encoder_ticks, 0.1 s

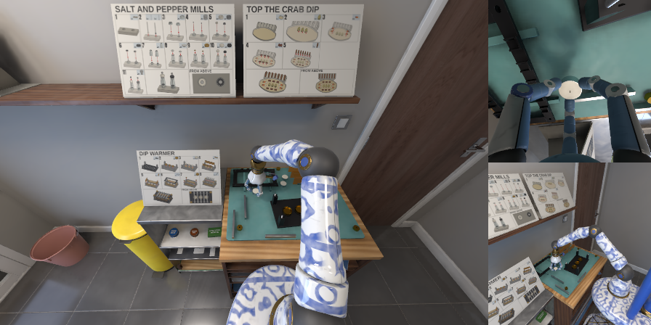R joints 13 49 33 85 -31 55 -111, 592 76 69, 1 0 -100, -76 64 -1, 32, tips 0 -23 146, 21 12 145, -21 12 146. Torso joints 582. Base. Camera 25 150 756, 76 -1 -65, -2 -100 0
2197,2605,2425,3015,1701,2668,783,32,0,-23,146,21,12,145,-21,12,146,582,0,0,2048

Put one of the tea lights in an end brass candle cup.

2239,2549,2446,3046,1726,2697,757,17,0,-12,141,7,4,139,-7,4,139,582,0,0,2048
